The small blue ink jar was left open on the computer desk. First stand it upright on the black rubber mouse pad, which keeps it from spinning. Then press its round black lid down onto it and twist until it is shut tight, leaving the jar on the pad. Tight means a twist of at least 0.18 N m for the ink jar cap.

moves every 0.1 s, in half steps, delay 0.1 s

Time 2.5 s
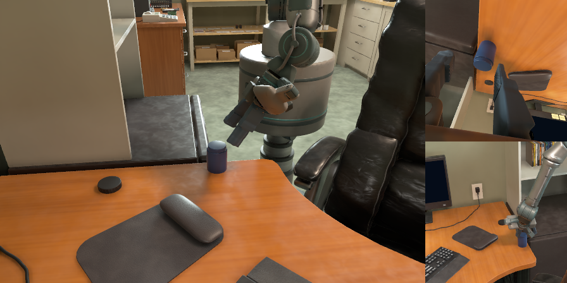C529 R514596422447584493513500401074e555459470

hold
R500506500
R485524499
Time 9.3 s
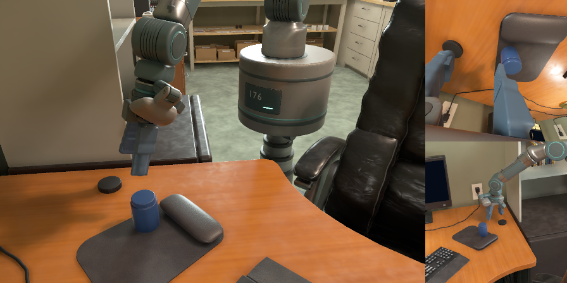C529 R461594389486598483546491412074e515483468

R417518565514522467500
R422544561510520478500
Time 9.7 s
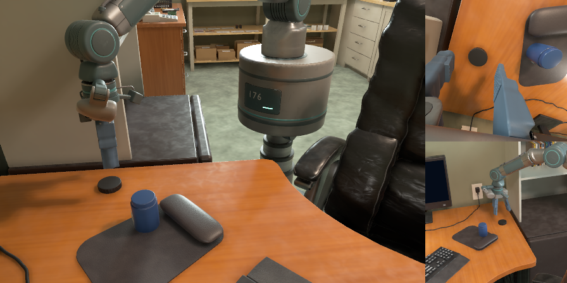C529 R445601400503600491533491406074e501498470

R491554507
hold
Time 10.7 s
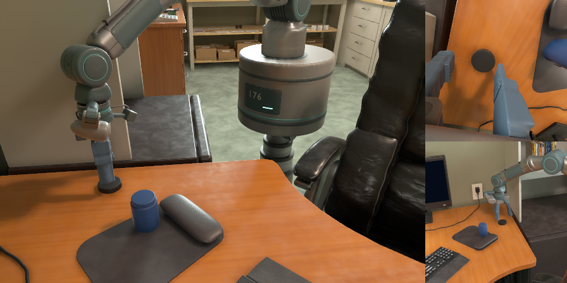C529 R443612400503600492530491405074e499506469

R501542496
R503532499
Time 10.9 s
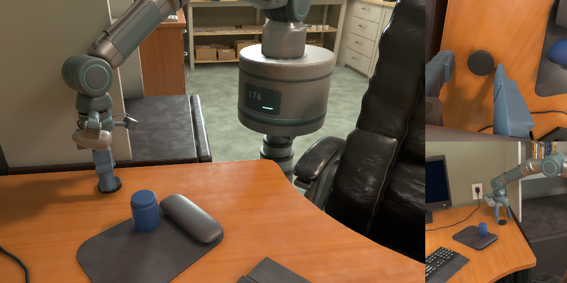C529 R443616400503600492530491405074e499510468

R502518501
R502506501
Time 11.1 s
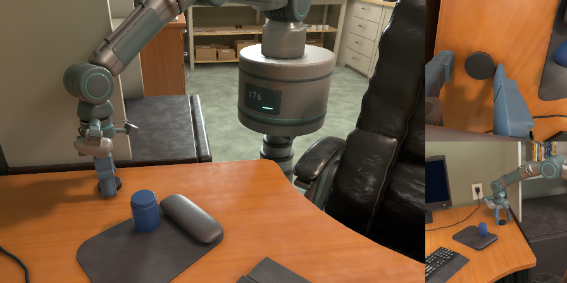C529 R443619400503600492530491405074e498511468

hold
hold
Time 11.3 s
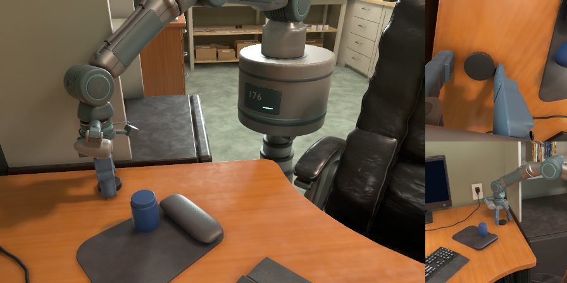C529 R443619400503600492530491405074e498511468

R502500501499500502460
R502500501499500502460
R502500501500500500460
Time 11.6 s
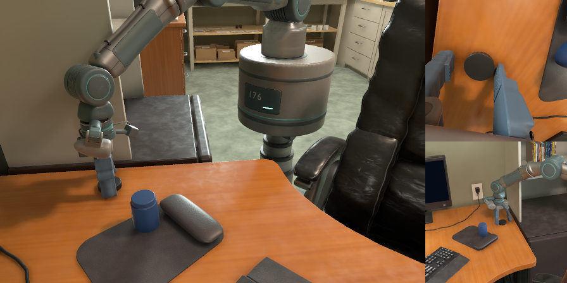C529 R443619400502600491530491405074e498511468

hold
R502500501500502500460
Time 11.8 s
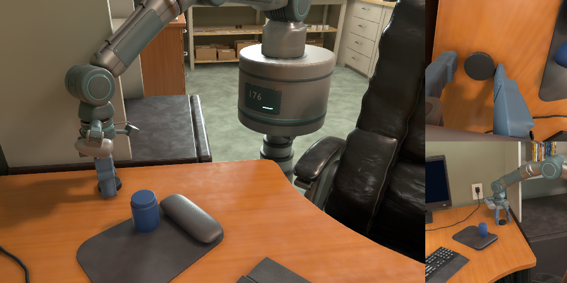C529 R443619400502600492530491405060e498511468

R504500499499500502490
R505496498500496500490
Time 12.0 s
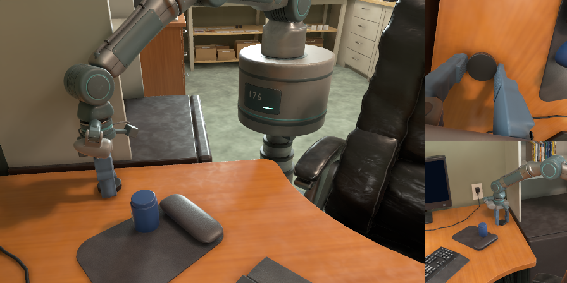C529 R443619400503600492529491405054e498511468

R510478497500484500490
R517458495500468500500
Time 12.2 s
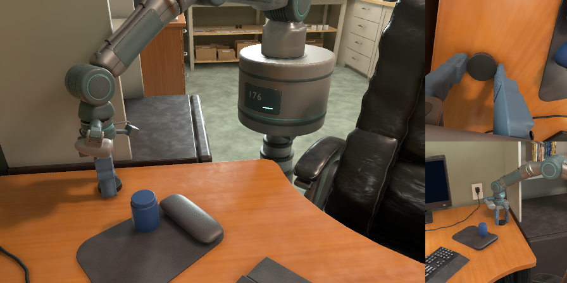C529 R443618400503600492531491405054e499511468

R529442491500444500500
R538446488502426501500
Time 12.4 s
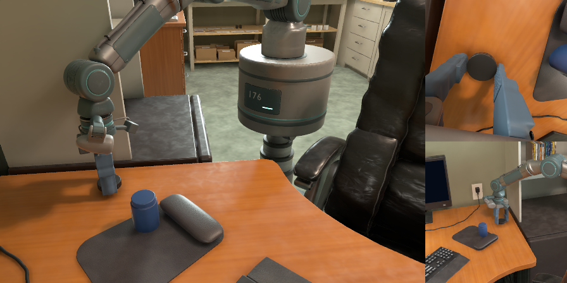C529 R445613399504600492544491411054e500506468

R541454487502416501500
R539462491500414500500
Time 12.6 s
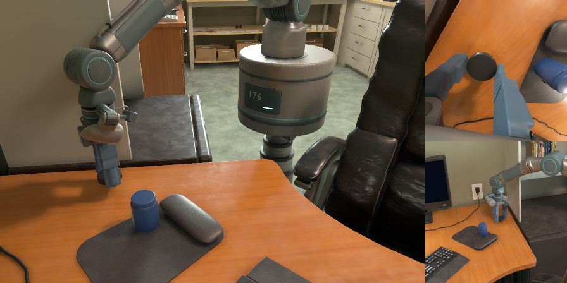C529 R449608398505600493567492426054e502503467

R536466494501414498500
R534468495501414498500
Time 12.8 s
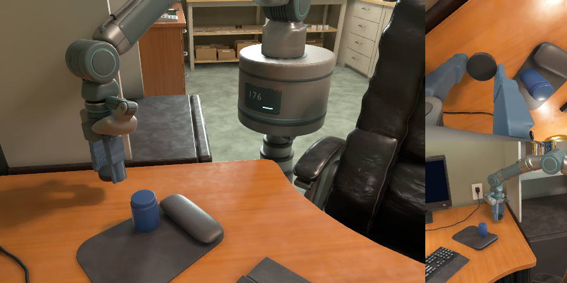C529 R452604397507600495586491449054e504501467

R532470495502414501500
R530472498502416501500
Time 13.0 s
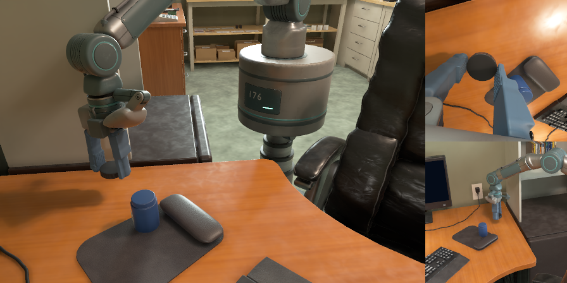C529 R456601397509600497597491477054e505500466

R528474500502416501500
R527476501501416498500
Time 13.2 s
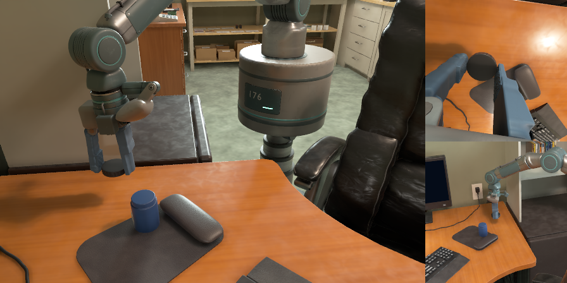C529 R458598396509600500599491505054e507498466

R525478503501414498500
R524480504502414501500
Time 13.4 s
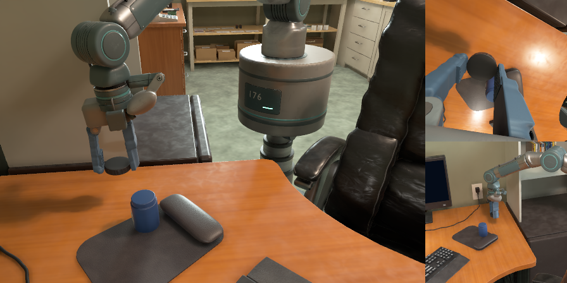C529 R461596396509600503594491534054e508496465

R524482504502414501500
R526486505500416500500
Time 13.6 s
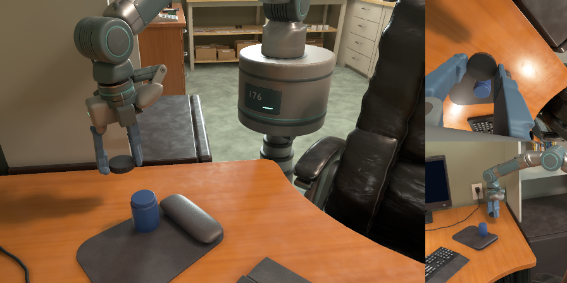C529 R463594397507600505579491560054e510494465

R525492507500416500500
R526496505500414500500
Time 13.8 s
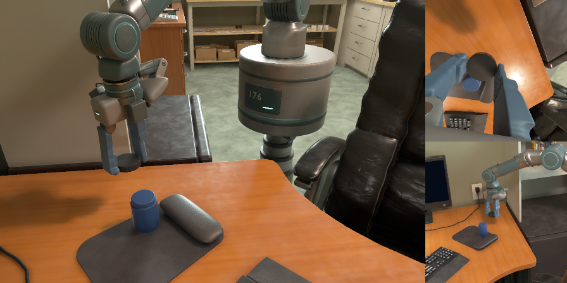C529 R464593397506600507564491576054e511493465

R526498499502414501500
R521500489502414501500
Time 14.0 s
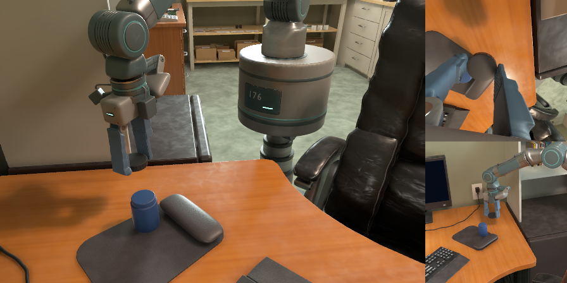C529 R467593398504600508532491594054e514490464

R512500472500416500500
R498500459500416500500
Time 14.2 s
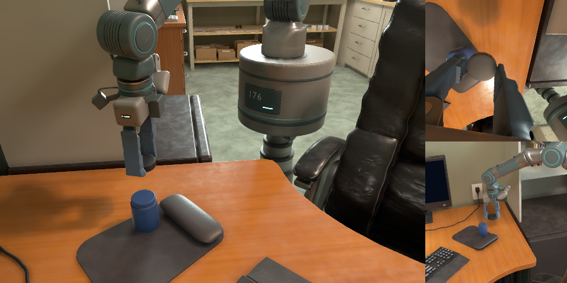C529 R469593397501600509502491600054e515491463

R486502444500414500500
R480508439499418502500
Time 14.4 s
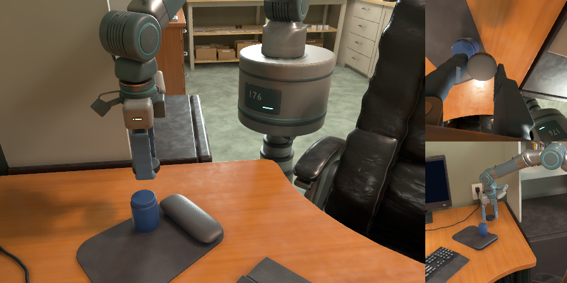C529 R469592393499600509481491598054e516493462

R479520446499436502500
R487530461499456502500
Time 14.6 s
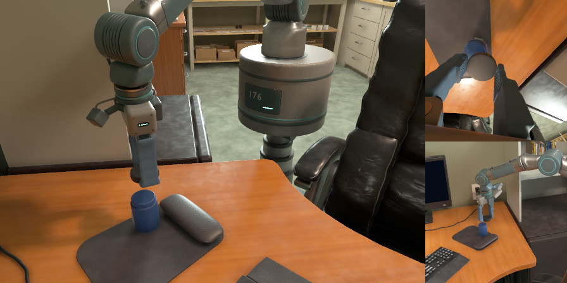C529 R466593386496600508448491585054e515505458

R495522479500476500500
R499508491
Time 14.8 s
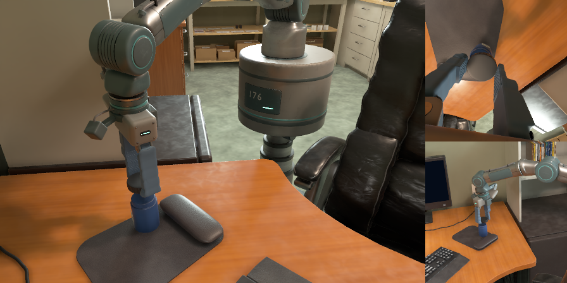C529 R465596383495600508439491579054e515509457

hold
hold
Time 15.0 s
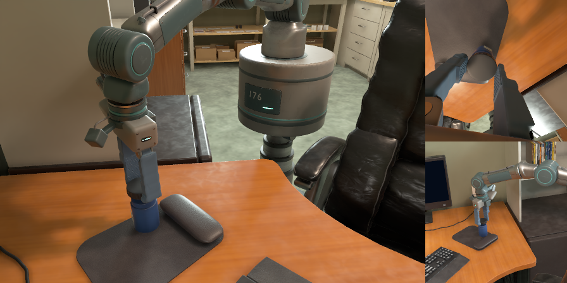C529 R465597382495600507436491576054e515512456

hold
R504502499
R507506498
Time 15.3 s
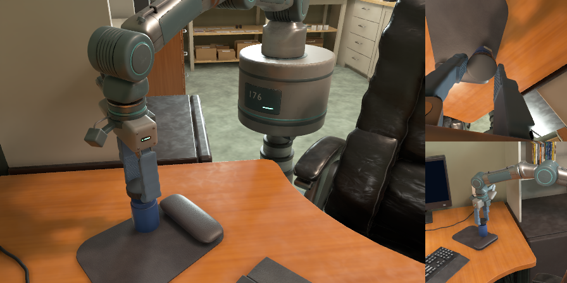C529 R465597382495600507436491576054e515512456

R509510499
R506512500
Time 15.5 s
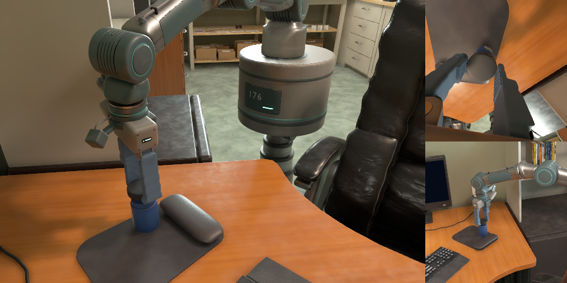C529 R465598381495600507436491576054e515512456

R504512501
R502512501
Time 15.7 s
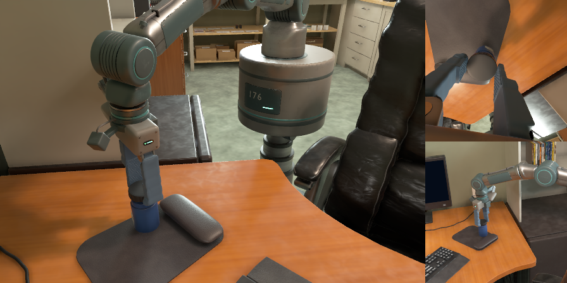C529 R465599382495600507436491576054e515512456

R503510499
R503510499
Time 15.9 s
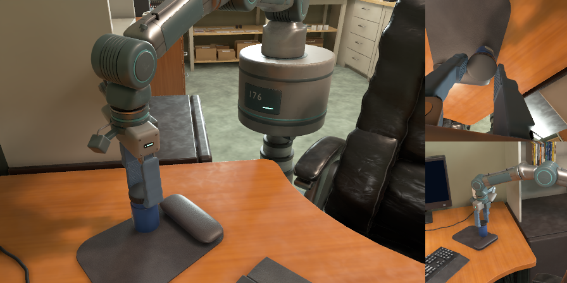C529 R465600382495600507436491577054e515513456

R503510499
R502510501
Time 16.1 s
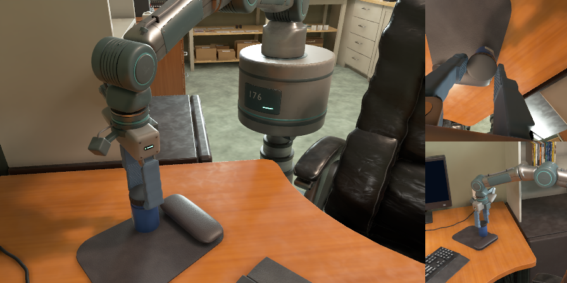C529 R466601381495600507436491577054e515514456

R502510501
R502498501
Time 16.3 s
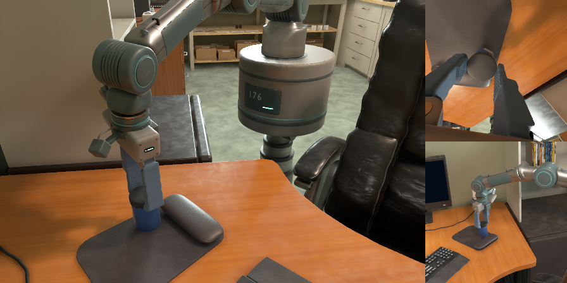C529 R465602381495600507436491577054e515514456

hold
hold
